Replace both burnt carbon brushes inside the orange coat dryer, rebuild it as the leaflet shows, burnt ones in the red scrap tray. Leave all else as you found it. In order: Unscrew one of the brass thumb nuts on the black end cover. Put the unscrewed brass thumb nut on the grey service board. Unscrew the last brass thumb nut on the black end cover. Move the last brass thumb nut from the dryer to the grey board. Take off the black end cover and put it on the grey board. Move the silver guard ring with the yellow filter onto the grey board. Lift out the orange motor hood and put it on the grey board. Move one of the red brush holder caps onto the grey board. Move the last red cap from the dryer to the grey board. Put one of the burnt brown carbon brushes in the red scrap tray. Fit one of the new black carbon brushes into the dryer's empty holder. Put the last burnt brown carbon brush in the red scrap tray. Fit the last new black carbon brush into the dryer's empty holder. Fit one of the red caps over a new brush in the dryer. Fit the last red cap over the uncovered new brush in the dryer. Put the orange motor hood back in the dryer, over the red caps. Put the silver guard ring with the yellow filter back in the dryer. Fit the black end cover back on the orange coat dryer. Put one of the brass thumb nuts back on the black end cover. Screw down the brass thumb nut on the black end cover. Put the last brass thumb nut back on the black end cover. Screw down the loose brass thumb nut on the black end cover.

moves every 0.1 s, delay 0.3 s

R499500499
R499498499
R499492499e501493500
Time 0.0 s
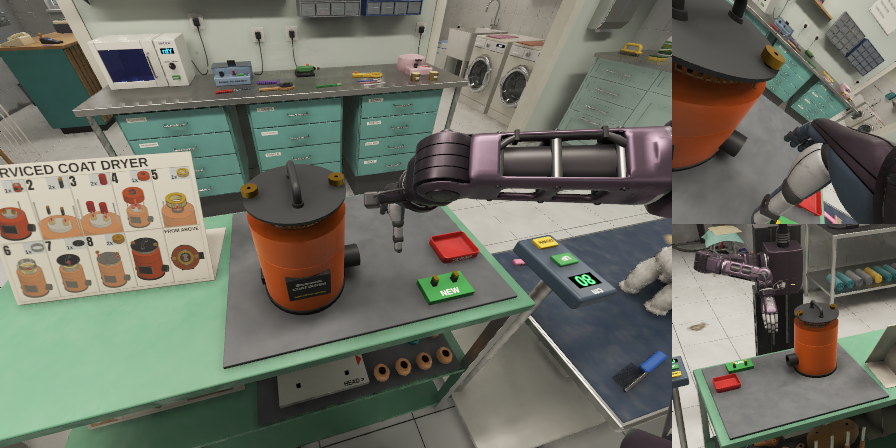C542 R524583342500600500493500600081t513490603i518589604m503590605r489590602l476588586e588529291

R499484499e500484500
R499476499e500477500
R499471499e500474499
R499470499e500474499
R499472500e500475499
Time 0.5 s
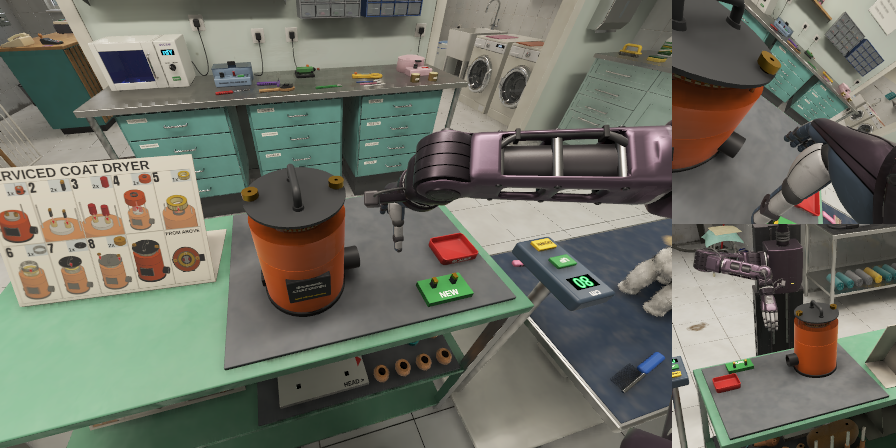C542 R524582341500600500493500600081t513490603i518589604m503590605r489590602l476588586e588528291

R499475500e500477499
R499478499e500479500
R499478499e501478500
R499476499e501476500
